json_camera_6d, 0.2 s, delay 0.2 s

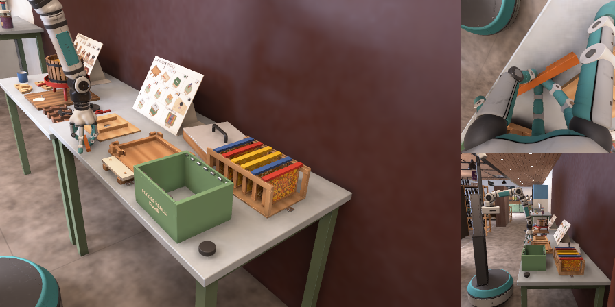R -606 -50 1551, -6 89 45, 89 -15 42, 14, tips 0 -15 148, 109 -35 133, 9 13 147, -8 12 148, -111 -36 131. Base. Camera 718, 6 -89 -46
{"arm": {"position": [-0.606, -0.050, 1.551], "rotation": [-0.447, -0.431, 0.784, 0.892, -0.154, 0.424], "gripper": 0.014, "thumb": [0.000, -0.015, 0.148], "index": [0.109, -0.035, 0.133], "middle": [0.009, 0.013, 0.147], "ring": [-0.008, 0.012, 0.148], "little": [-0.111, -0.036, 0.131]}, "base": [0.000, 0.000, 0.000]}

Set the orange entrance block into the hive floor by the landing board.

{"arm": {"position": [-0.605, -0.054, 1.549], "rotation": [-0.447, -0.431, 0.784, 0.892, -0.154, 0.424], "gripper": 0.000, "thumb": [0.000, 0.012, 0.128], "index": [0.104, -0.034, 0.136], "middle": [-0.004, -0.006, 0.132], "ring": [0.006, -0.009, 0.131], "little": [-0.104, -0.034, 0.136]}, "base": [0.000, 0.000, 0.000]}
